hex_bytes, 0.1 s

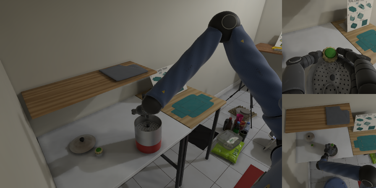R -6 614 868, -12 64 76, 99 0 16, 41, tips 0 -32 176, 15 31 177, -15 33 178. Base. Camera 851, -2 49 87, 100 3 0

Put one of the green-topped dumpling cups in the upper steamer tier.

7B384B7FD7BF81A83FD2E800800800800800800800800800800800800
